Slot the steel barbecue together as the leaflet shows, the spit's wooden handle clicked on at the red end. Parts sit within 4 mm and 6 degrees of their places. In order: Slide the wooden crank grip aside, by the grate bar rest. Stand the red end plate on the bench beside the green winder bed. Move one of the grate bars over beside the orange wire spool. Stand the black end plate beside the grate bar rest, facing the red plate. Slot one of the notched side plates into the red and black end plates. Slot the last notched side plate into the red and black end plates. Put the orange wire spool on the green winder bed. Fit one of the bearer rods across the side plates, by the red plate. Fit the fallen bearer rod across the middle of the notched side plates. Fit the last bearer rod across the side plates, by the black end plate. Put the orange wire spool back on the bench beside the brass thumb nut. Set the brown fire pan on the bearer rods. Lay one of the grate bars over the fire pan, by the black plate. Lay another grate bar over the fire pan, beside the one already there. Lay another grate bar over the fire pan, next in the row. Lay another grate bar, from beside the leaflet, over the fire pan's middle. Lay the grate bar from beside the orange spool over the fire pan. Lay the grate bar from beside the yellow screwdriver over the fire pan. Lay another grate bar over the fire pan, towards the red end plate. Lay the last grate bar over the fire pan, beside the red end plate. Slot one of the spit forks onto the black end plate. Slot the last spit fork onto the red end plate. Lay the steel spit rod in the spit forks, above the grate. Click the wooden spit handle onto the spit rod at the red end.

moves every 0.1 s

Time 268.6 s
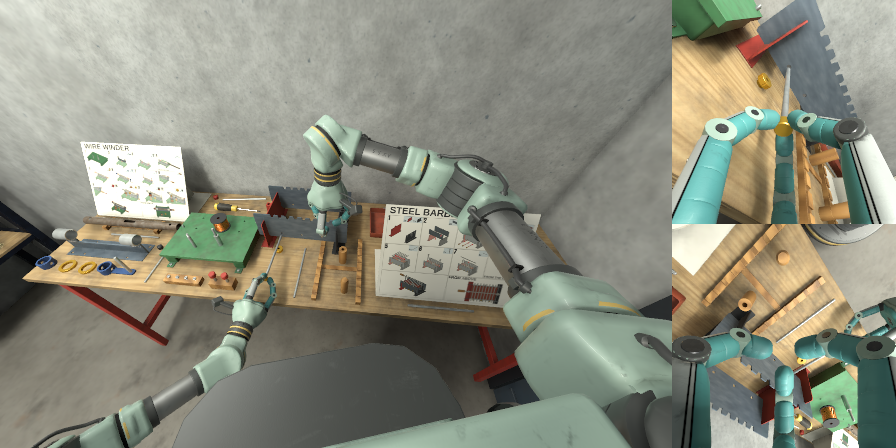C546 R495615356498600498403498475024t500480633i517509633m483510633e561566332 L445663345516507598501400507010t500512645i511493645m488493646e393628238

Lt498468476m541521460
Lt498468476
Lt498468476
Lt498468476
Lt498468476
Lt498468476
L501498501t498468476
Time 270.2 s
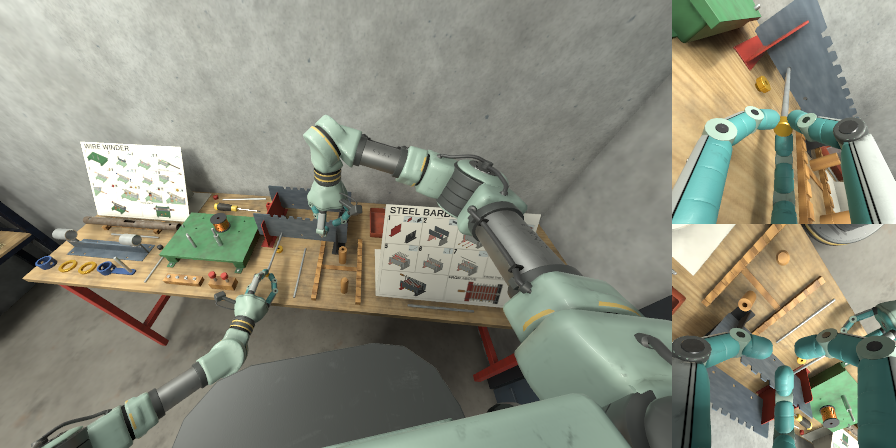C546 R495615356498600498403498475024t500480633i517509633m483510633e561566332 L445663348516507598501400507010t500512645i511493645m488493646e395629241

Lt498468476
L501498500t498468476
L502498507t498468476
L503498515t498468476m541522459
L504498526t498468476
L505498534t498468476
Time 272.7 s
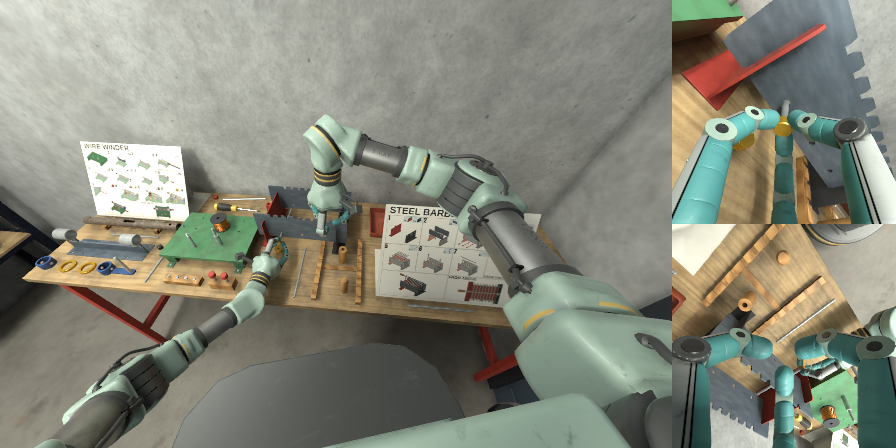C546 R495615356498600498403498475024t500480633i517509633m483510633e561566331 L450662382516508598501400508010t500512645i511493645m488493646e410626267

L502497514t498468476
L502498510t498468476
L501498507t498468476
L501498506t498468476
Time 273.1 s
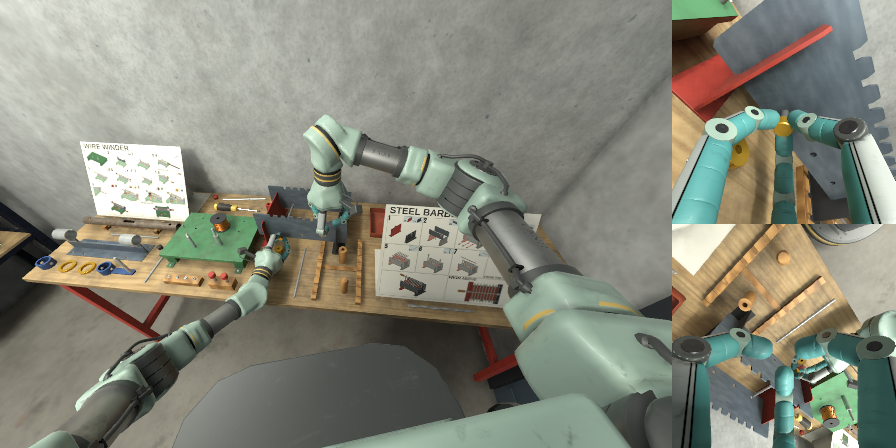C546 R495615355498600498403498475024t500480633i517509633m483510633e561566331 L450662386516509598501400508010t500512645i511493645m488493646e413625271

L502498505t498468476
Lt498468476
Lt498468476
Lt498468476
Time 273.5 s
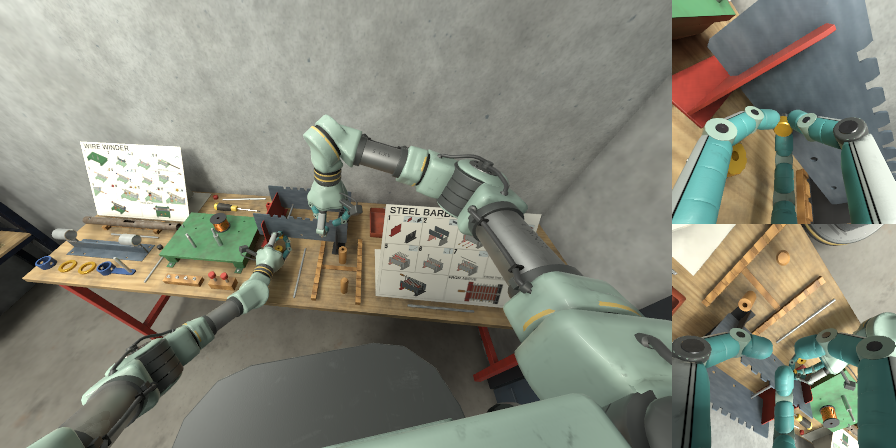C546 R495615355498600498403498475024t500480633i517509633m483510633e561566331 L450662388516509598501400508010t500512645i511493645m488493646e414625273

Lt498468476
Lt498468476
Lt498468476
L500497498t498468476
Lt498468476
L500497498t498468476
L500497498t498468476
Lt498468476
Lt498468476
Lt498468476
Lt498475484i470517476m534518471
Lt499491496i488507494m514507493
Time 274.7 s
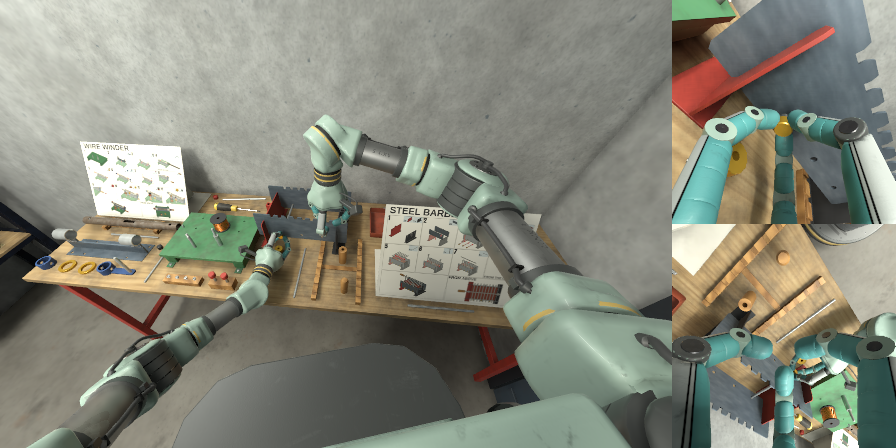C546 R495615355498600498403498475024t500480633i517509633m483510633e561566331 L450662388516509598501400509011t500513645i512493645m488493646e414625273

Lt500501500i501500500m499500500
Lt500502500i501499500m498499500
Lt500503499i502499499m498499499
Lt500503499i502498499m497498499
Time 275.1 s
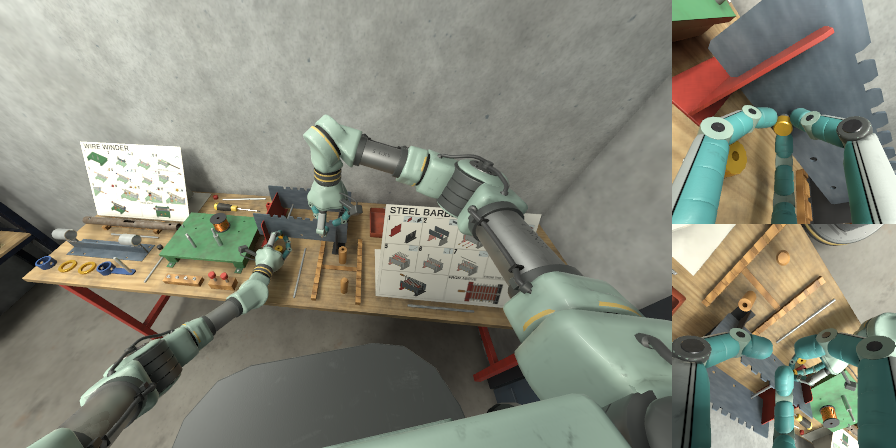C546 R495615355498600498403498475024t500480633i517509633m483510633e561566331 L450662388516508598501400508017t500516646i514492646m485491646e414625273

Lt500509500i508496500m493496500
Lt500508501i508495501m493496501
Li506497501m495497501
hold
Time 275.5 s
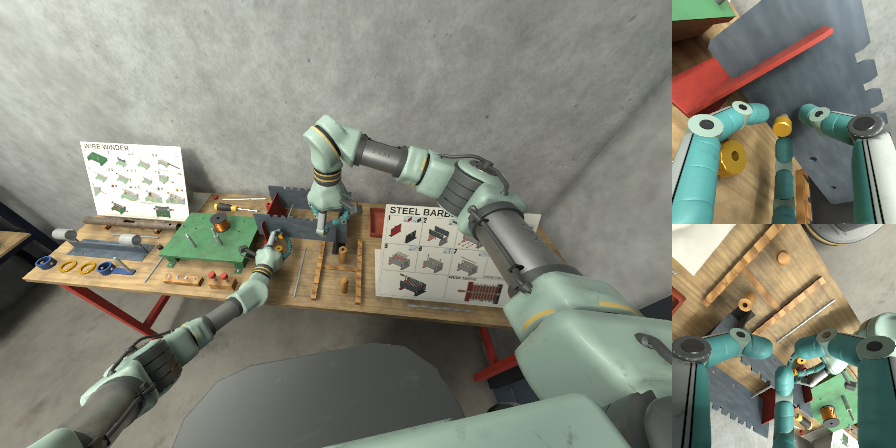C546 R495615355498600498403498475024t500480633i517509633m483510633e561566331 L450662388516508598501400508033t500524646i521488646m478488647e414625273

L501498497
L500498492t500501500
L499498485
L500497482
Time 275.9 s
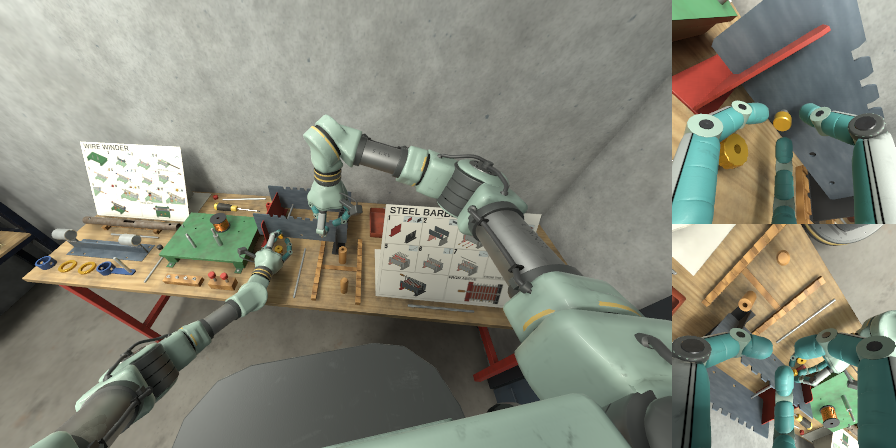C546 R495615355498600498403498475024t500480633i517509633m483510633e561566331 L450662385516509598501400508034t500525646i522488646m478487647e412625271

L503495482
L509492488
L514491494
L515491501
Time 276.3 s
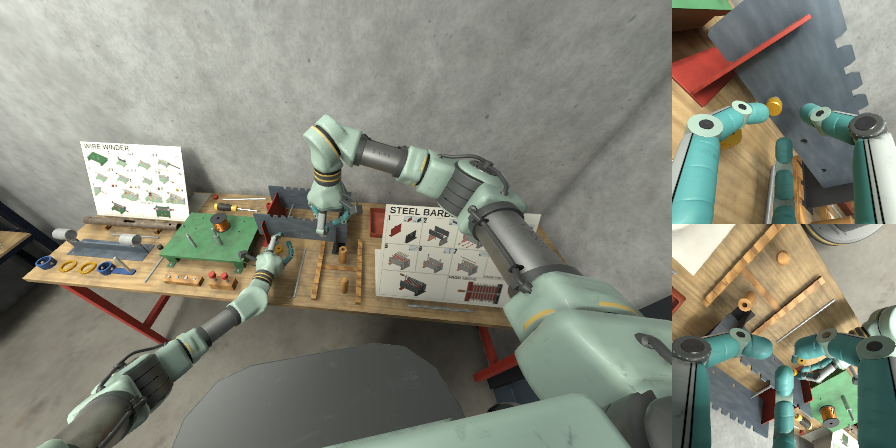C546 R495615356498600498403498476024t500480633i517509633m483510633e561566331 L453660382516508598501400508034t500525646i522488646m478487647e411627267

L512493504
L508495506
L504497506
L502498506
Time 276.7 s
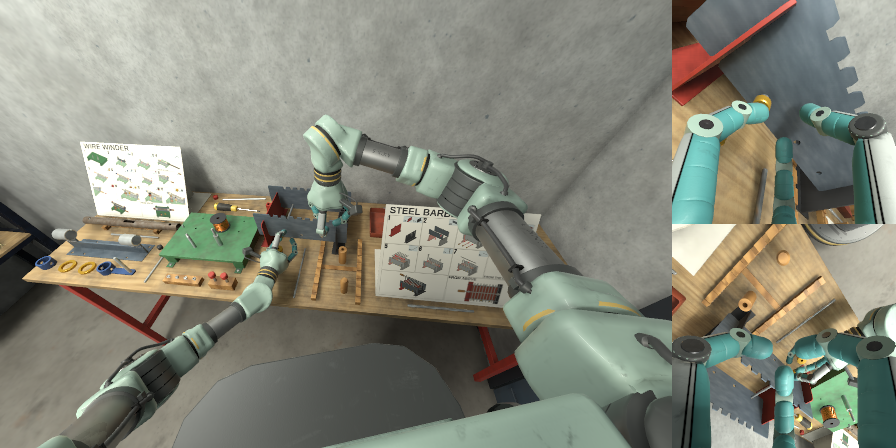C546 R495615355498600498403498475024t500480633i517509633m483510633e561566331 L455659384516508598501400508034t500525646i522488646m478487647e413627269

L501498506
hold
hold
hold
hold
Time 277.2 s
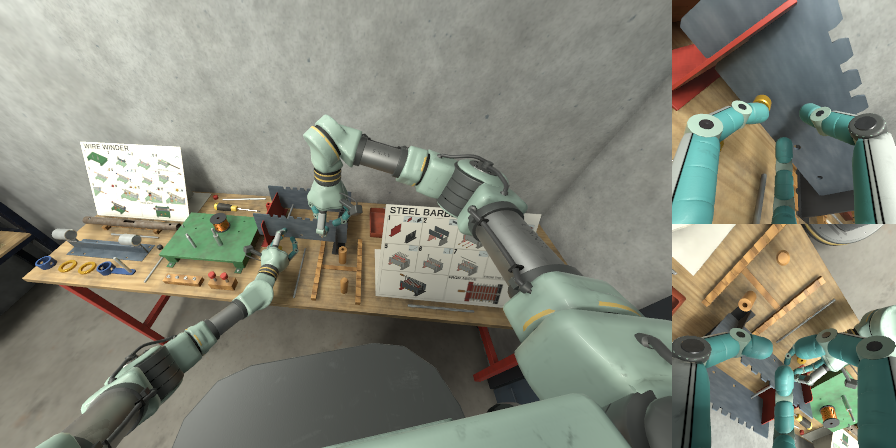C546 R495615355498600498403498475024t500480633i517509633m483510633e561566331 L456659386516508598501400508034t500525646i522488646m478487647e414627270

R508504490500499500500 L499496492
R516509480500498500500 L498494484
R527517467500497500500 L497492470e481503481
R534521459500497500500 L496489459e474502474
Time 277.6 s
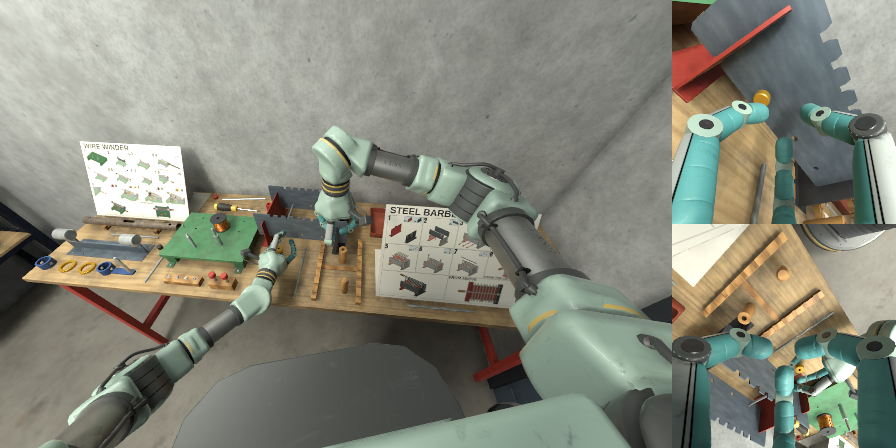C546 R501619348498600498404498473024t500480633i517509633m483510633e567569330 L455658379516508598501400508034t500525646i522488646m478487647e411628266

R539524453500496500500 L494486448
R540525452500496500500 L492484441
R539525453500496500500 L490484437
R539526454500496499500 L487485436
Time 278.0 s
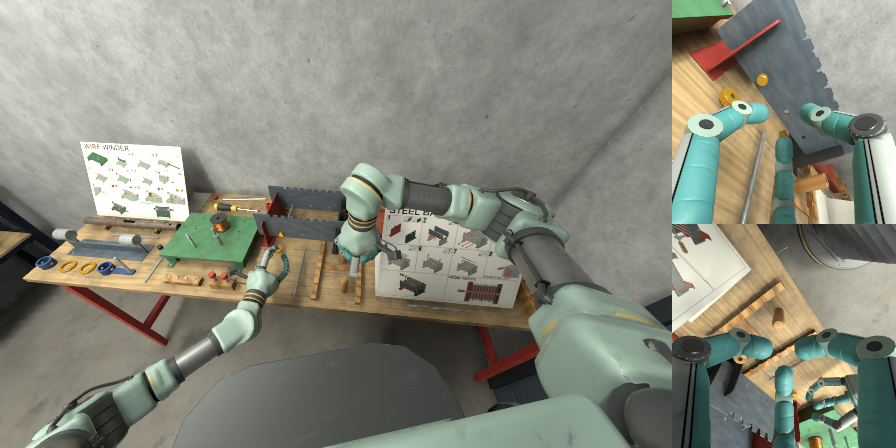C546 R515628332498600499405498469024t500480633i517509633m483510633e583578325 L451653359516509598501400509034t500525646i522488646m478487647e399628253

R539528456500496499500 L482486437501502500500
R541529458500496499500 L478488438501503500500
R542532461499496500500 L474490439501504500500
R543533464499496500500 L471492441500505500500e461471457
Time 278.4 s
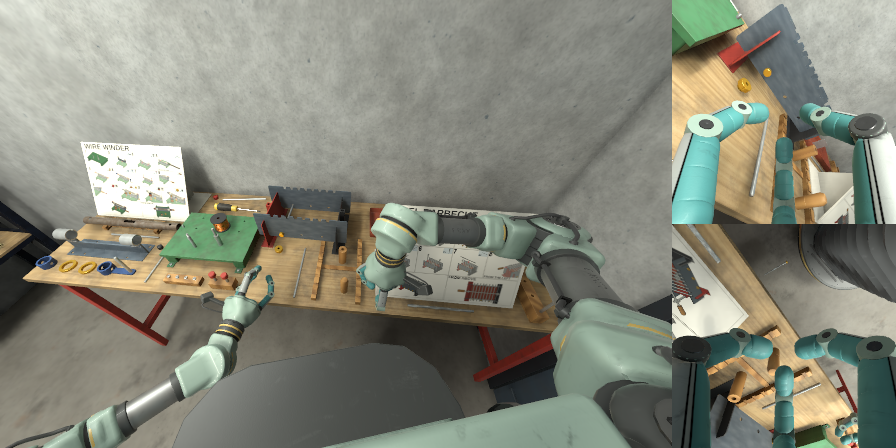C546 R529639318499600499407498464024t500480633i517509633m483510633e598585315 L444649338519509598502400509034t500525646i522488646m478487647e386623235

R544536468500496500500 L469492442500506500500e462465459
R545538471500496500500 L468493442500506500500e463461462
R546539475500496500500 L468493442501506500500e467459463
R546541477500496499500 L468494444501505500500e470457468
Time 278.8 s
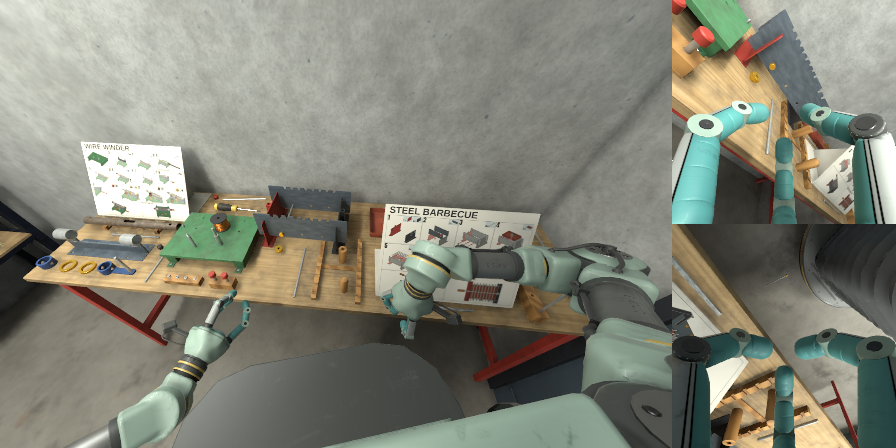C546 R545652308499600498409498460024t500480633i517509633m483510633e613589301 L432647317526509596502400509034t500525646i522488646m478487647e373610221

R547541479500496499500 L472494451501505500500
R546541480501496500500 L479495461
R547541480501496500500 L488497477500502500500
R546542479501496500500 L495498490500501500500
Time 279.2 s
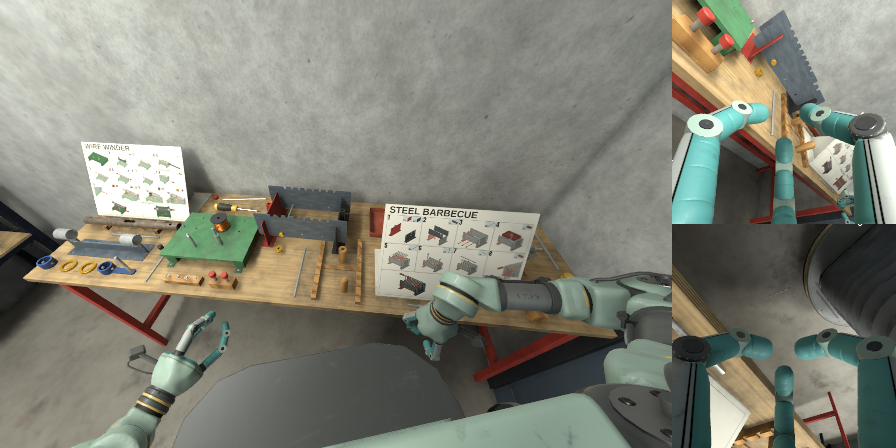C546 R561667302499600499411499455024t500480633i517509633m483510633e625589286 L425646305530509595503400508034t500525646i522488646m478487647e366598214

R546542479500496500500
R546542480500496500500
R546541480500496500500
R545542480501496500500
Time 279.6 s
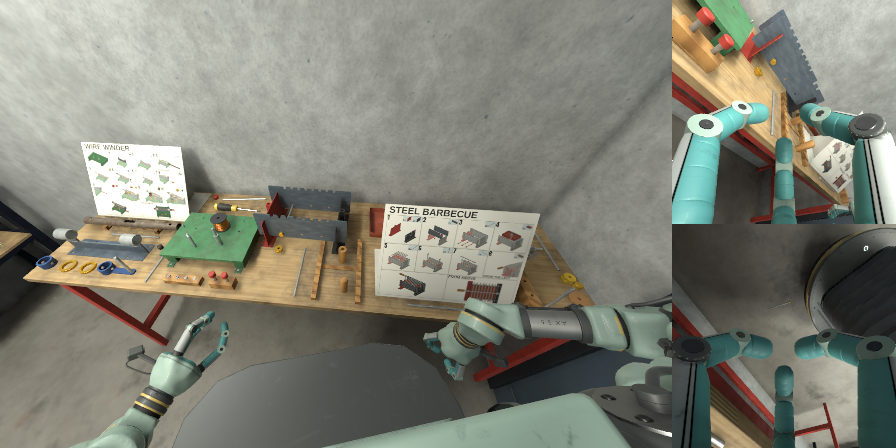C546 R577683295499600499413499451024t500480633i517509633m483510633e632586275 L425646305530509595503400508034t500525646i522488646m478487647e365597214

R542545480501496500500
R537549482501495500500
R527555485500495499500
R517559489500495499500e486531499 L500499499
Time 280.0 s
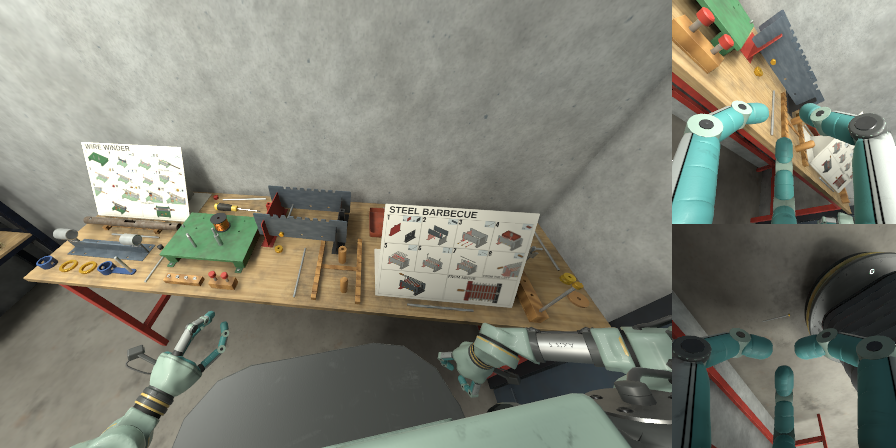C546 R590701289500600499416499446024t500480633i517509633m483510633e633589269 L425646305530509595503400508034t500525646i522488646m478487647e365597214

R504562493500496500500e478541503
R494562497501496500500e472545505
R484561500501496500500
R479560502501496499500
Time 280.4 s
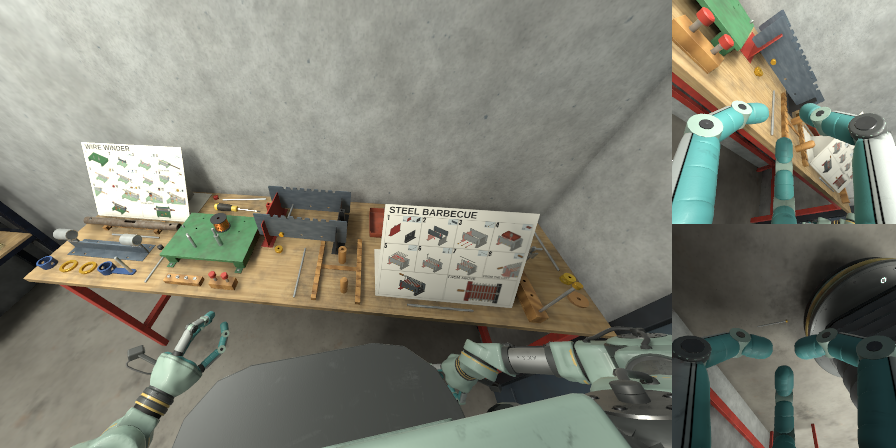C546 R587724288500600499419499441024t500480633i517509633m483510633e624604270 L425646305530509595503400508034t500525646i522488646m478487647e365597214

R476560503501496499500
R476560503501496499500
R476559504500496500500e446547505
R477558503500496500500e440544506
